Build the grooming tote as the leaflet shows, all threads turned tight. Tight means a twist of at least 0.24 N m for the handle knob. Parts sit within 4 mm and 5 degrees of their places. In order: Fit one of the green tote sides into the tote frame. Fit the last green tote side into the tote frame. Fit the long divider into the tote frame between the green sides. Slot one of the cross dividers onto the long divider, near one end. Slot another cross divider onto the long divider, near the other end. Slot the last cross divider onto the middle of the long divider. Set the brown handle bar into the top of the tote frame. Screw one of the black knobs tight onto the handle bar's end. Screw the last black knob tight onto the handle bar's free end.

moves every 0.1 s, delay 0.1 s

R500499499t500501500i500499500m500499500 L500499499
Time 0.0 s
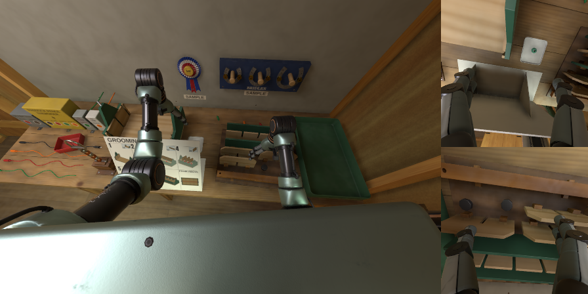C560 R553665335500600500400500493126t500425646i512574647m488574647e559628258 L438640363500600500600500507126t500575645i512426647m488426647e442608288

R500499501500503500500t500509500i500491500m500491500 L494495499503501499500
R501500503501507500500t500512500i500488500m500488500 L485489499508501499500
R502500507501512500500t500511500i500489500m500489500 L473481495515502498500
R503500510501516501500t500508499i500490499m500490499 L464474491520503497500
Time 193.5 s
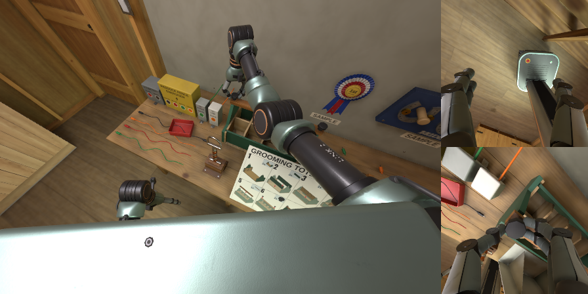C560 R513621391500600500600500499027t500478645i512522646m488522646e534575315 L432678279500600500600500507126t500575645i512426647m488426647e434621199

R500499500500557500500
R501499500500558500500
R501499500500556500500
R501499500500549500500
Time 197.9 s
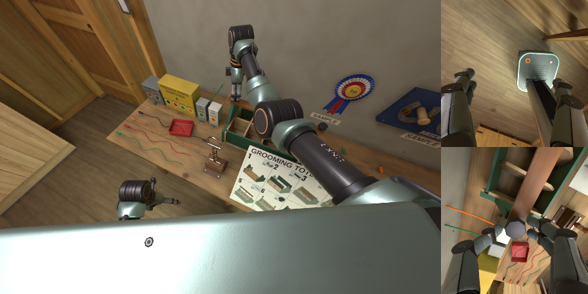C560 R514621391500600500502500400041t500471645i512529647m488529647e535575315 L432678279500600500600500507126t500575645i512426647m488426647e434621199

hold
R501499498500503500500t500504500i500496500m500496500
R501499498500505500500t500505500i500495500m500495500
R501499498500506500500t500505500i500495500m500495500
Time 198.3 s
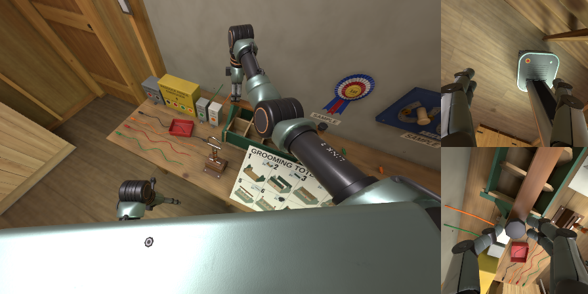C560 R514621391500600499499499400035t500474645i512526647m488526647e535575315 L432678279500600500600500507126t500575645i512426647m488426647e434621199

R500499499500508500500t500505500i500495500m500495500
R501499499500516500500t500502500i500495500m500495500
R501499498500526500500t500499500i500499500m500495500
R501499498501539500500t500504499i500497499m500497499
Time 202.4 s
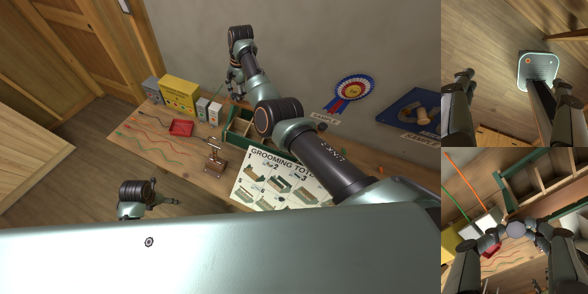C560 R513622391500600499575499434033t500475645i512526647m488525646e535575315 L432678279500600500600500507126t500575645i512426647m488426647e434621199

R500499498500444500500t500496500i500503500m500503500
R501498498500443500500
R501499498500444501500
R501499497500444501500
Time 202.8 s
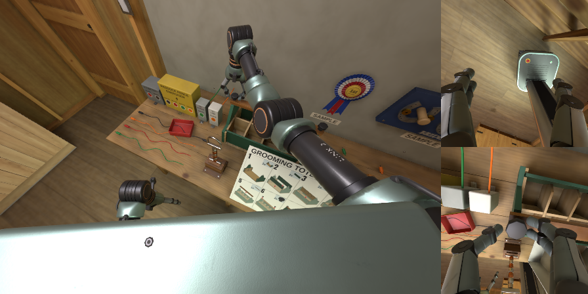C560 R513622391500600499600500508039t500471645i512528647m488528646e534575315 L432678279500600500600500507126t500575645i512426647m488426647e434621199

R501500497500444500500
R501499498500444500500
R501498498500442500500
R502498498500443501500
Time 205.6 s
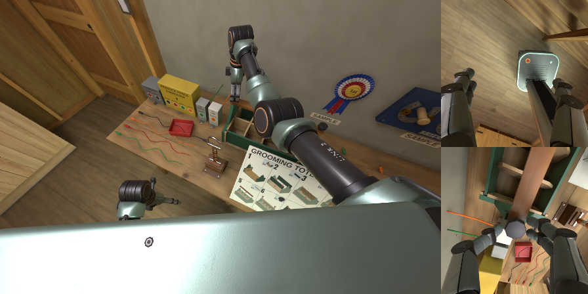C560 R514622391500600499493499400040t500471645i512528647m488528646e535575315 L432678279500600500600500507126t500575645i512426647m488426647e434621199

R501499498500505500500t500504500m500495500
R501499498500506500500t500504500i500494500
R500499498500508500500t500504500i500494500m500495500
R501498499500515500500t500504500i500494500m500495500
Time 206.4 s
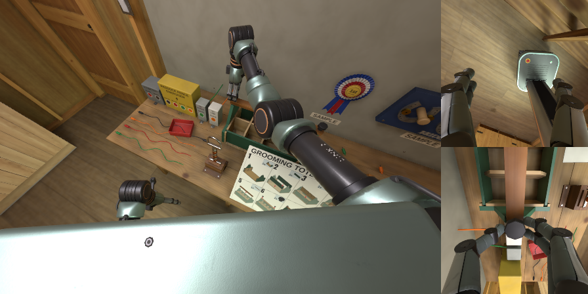C560 R514622391500600500446500416029t500476645i512522647m488522647e535575315 L432678279500600500600500507126t500575645i512426647m488426647e434621199

R501499498500558500500t500519493i500485495m500486495
R501499498501559500500t500516494i500486496m500487496
R501498497500558500500
R500498497500558500500
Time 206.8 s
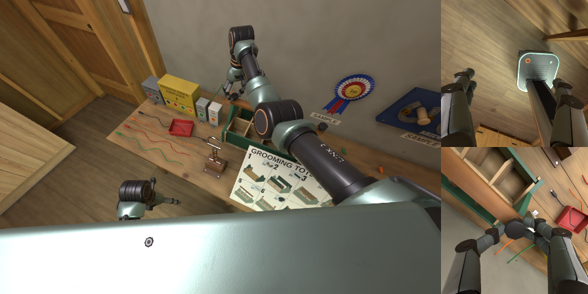C560 R514622391500600500400500493026t500477645i512521646m488521646e535576315 L432678279500600500600500507126t500575645i512426647m488426647e434621199

R500499498500558500500
R500499497500558500500
R500499497500558500500i500487496
R500499497500559500500
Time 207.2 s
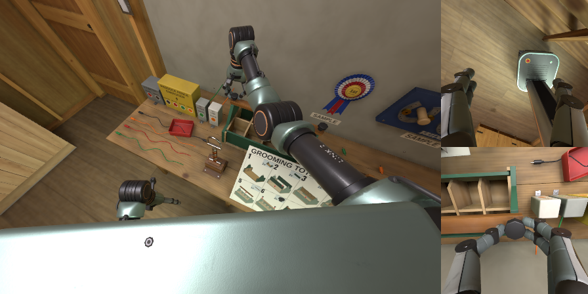C560 R514622391500600500420500560026t500477645i512521646m488521646e535577314 L432678279500600500600500507126t500575645i512426647m488426647e434621199

R499499497500559500500t500519493i500485495m500485495
R499499498500558500500t500516494i500487496m500487496
R499499498500559500500t500519493i500485495m500485495
R499499498500558500500t500521491i500483494m500483494
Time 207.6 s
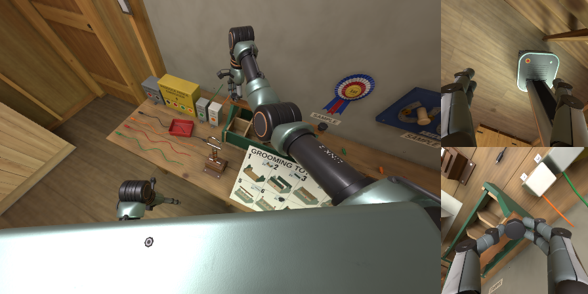C560 R514622390500600500502500600026t500477645i512521646m488521646e534577314 L432678279500600500600500507126t500575645i512426647m488426647e434621199

R499499498500558500500t500523490i500481493m500481493
R499499498500559500500
R499499499500558500500
R499499499499553500500
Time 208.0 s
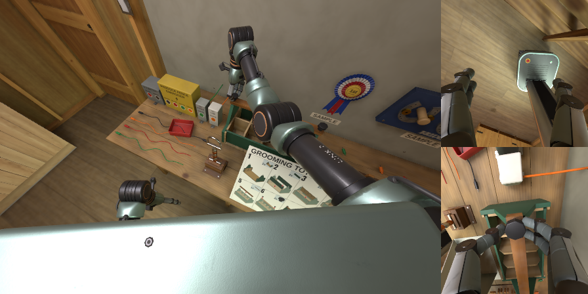C560 R514622391500600500574500567026t500478644i512521646m488521646e534577314 L432678279500600500600500507126t500575645i512426647m488426647e434621199

R499498499500547500500
R499498499500540500500
R499499499500532500500
R499498499500526500500
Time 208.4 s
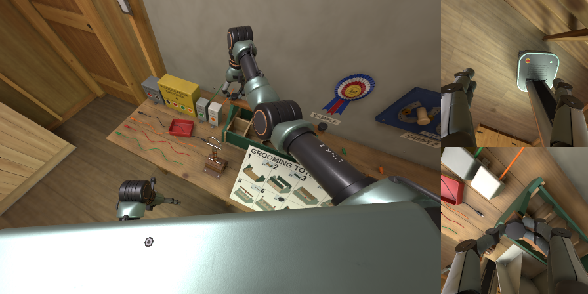C560 R513622391501600500599499516026t500478644i512521646m488521646e534575315 L432678279500600500600500507126t500575645i512426647m488426647e433621199

R499498499500520500500
R499499498500511501500
R499498498500505501500
hold
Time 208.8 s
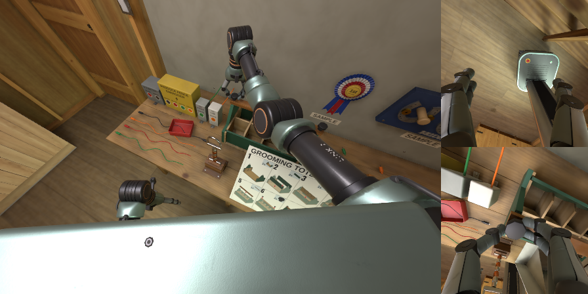C560 R513622391500600499600500498026t500478644i512521646m488521646e534575315 L432678279500600500600500507126t500575645i512426647m488426647e433621199

hold
R500499498500500500500t500517493i500485495m500485495
Rt500506499i500495499m500495499
R500498499t500499500i500501500m500501500
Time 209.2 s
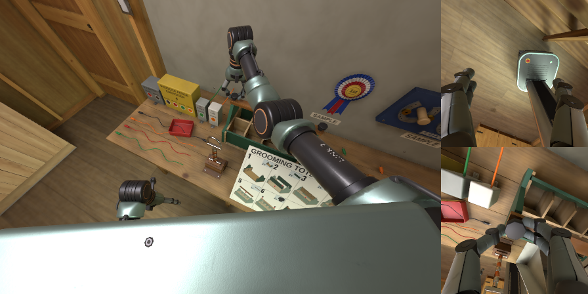C560 R514622391501600499600499499027t500477645i512521647m488522647e534575315 L432678279500600500600500507126t500575645i512426647m488426647e434621199

R500495499t500498500i500502500m500502500
R500488498t500497500i500503500m500503500
R500478499t500496500i500504500m500503500
R499466502502500501500t500488501i500513500m500512500
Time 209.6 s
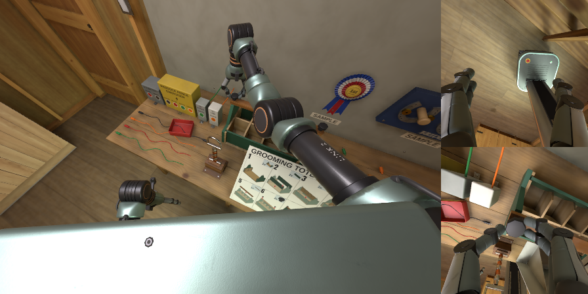C560 R513618391500600499600500498033t500474645i512525647m488525647e534573315 L432678279500600500600500507126t500575645i512426647m488426647e434621199

R498459506505500502500t500482501i500519500m500517500
R497457510507500502500i500516500m500515500
R496458513508500502500
R497468510507499502500
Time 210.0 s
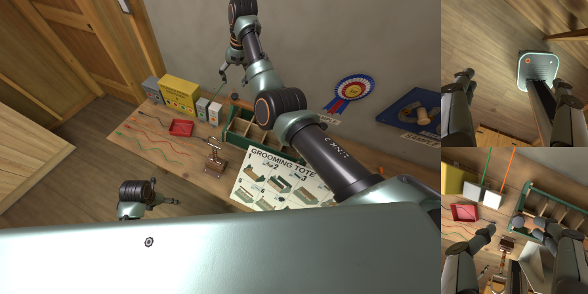C560 R512601395498600508600502498067t500458646i512542647m488541647e534566318 L432678279500600500600500507126t500575645i512426647m488426647e434621199

R498477507505499501500
R499488503502500501500
hold
hold
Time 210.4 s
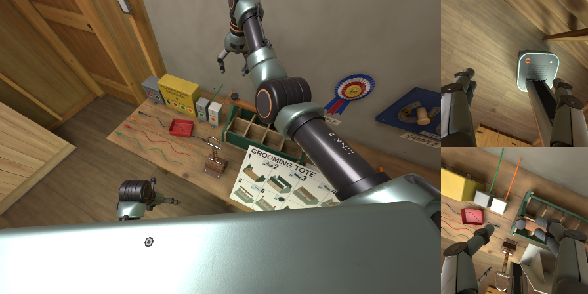C560 R511595398496599512600504499069t500457646i512543647m488542647e534563318 L432678279500600500600500507126t500575645i512426647m488426647e434621199

hold
hold
hold
hold
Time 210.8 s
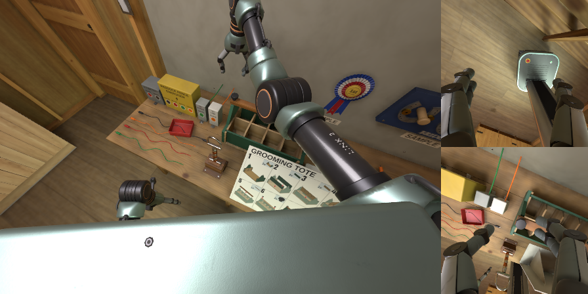C560 R511595398496599512600504499069t500457646i512543647m488542647e534563318 L432678279500600500600500507126t500575645i512426647m488426647e434621199

hold
hold
hold
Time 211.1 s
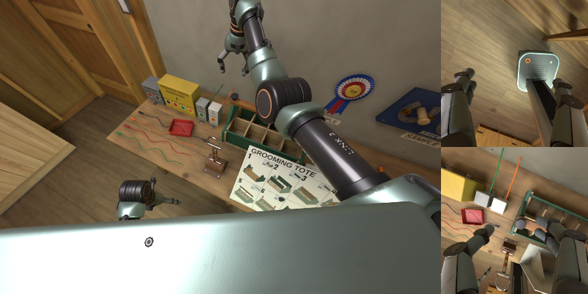C560 R511595398496599512600504499069t500457646i512543647m488542647e534563318 L432678279500600500600500507126t500575645i512426647m488426647e434621199

R501499498
done
